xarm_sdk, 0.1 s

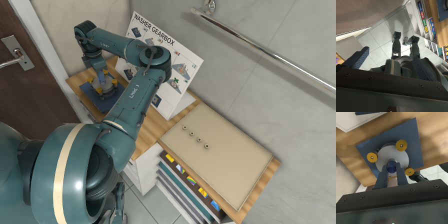R 520 -107 105, 1 0 -100, -83 -56 -1, 20. L 237 243 454, 0 0 -100, 0 -100 0, 110. Base. Camera -56 -344 679, 57 -7 -82, -2 -100 8
right.set_servo_cartesian([520.0, -107.3, 104.6, -179.6, -0.4, -56.1])
right.set_gripper_position(157)
left.set_servo_cartesian([237.2, 243.3, 453.9, 180.0, -0.2, 0.0])
left.set_gripper_position(850)
base.move(0.0, 0.0, 0.0)

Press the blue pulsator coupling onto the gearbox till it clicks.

right.set_servo_cartesian([520.9, -108.4, 89.5, -179.9, -0.2, -56.1])
right.set_gripper_position(77)
left.set_servo_cartesian([240.5, 243.1, 453.4, 180.0, 0.0, 0.0])
